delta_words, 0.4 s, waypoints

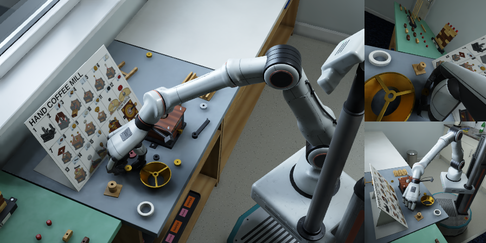R -195 1391 1027, -1 100 1, -91 -1 -42, 9, tips 24 43 155, 25 86 156, 9 62 106, -14 57 94, -31 55 84. Base. Camera 1389, 0 74 67, 100 1 0

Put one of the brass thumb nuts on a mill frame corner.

R down 1 tipaway 0 close 9t501506497i501495498m500499492r500500493l501502494 B500500500
